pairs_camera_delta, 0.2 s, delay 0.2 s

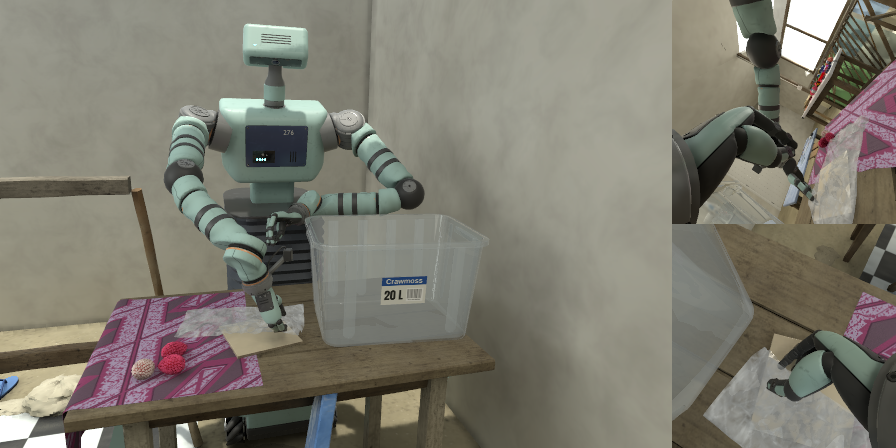R -120 219 1036, 22 45 87, 16 86 -49, 9, tips 13 24 104, 13 55 105, 5 37 62. L -169 48 1194, -20 85 -48, 53 51 68, 0, tips 11 -37 103, 19 -43 105, 3 -42 105. Camera 1109, 2 -97 -24

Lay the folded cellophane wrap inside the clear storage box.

R: position x=+2 y=+2 z=-28 rotation rx=-2.8 ry=+0.1 rz=-0.7 grip=+1 thumb thumb_x=+0 thumb_y=-1 thumb_z=+0 index index_x=+0 index_y=+0 index_z=+1 middle middle_x=+0 middle_y=+0 middle_z=+1 | L: position x=+0 y=+0 z=+0 thumb thumb_x=+0 thumb_y=-1 thumb_z=-1 index index_x=+0 index_y=+2 index_z=-1 middle middle_x=+0 middle_y=+1 middle_z=-1
